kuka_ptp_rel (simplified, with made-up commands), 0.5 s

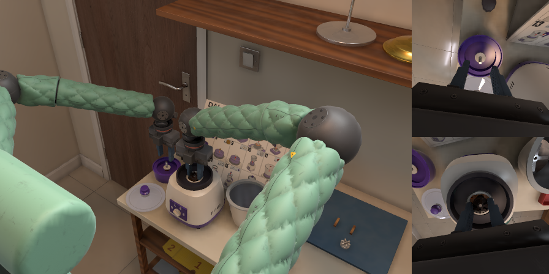R joints 116 3 -119 96 -65 62 70, 696 202 168, 0 0 -100, 18 -98 0, 29. L joints 108 59 -120 104 95 -73 45, 760 400 100, 0 0 -100, 4 -100 0, 42. Torso joints 694. Base. Camera -12 -413 1039, 62 50 -61, 63 -78 0

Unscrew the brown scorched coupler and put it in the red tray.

R: PTP_REL {A1 -5.00, A2 2.33, A3 5.86, A4 -0.14, A5 -5.91, A6 5.95, A7 -55.11}
R: GRIP(0.0)
